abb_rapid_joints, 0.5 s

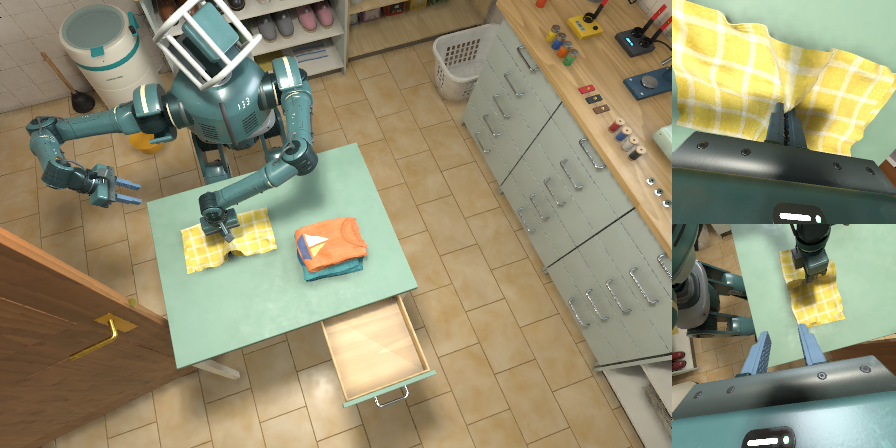R joints 108 96 -81 120 -45 93 -55, 291 -308 1051, 2 61 -79, 100 -2 1, 39. L joints 102 -5 -110 87 -79 69 93, 391 -102 840, 4 -1 -100, 7 -100 1, 3. Torso joints 316. Base. Camera 1015 108 2184, -39 11 -92, 26 97 0
T_ROB_R: MoveAbsJ [108.4,96.5,-81.5,120.3,-44.7,93.2,-54.6], vmax, fine, tool0;
T_ROB_R: g_MoveTo 38.9;
T_ROB_L: MoveAbsJ [101.9,-5.3,-110.3,87.0,-78.7,69.4,92.8], vmax, fine, tool0;
T_ROB_L: g_MoveTo 3.3;
Set_torso [315.7];
Set_base [0.0,0.0,0.0];

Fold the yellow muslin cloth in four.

T_ROB_L: MoveAbsJ [105.9,-4.1,-106.4,87.6,-75.1,73.4,91.7], vmax, fine, tool0;
T_ROB_L: g_MoveTo 1.8;
Set_base [0.1,0.1,0.0];
